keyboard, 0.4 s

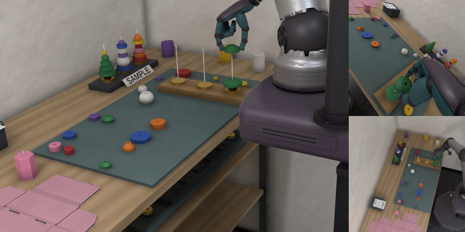R 131 492 1547, -2 98 -18, -99 0 14, 27, tips 15 16 124, 15 73 125, 6 44 66, -10 41 59, -21 40 54. Base. Camera 1504, -3 41 91, 100 7 0

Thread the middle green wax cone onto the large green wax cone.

> d1 f14 x15
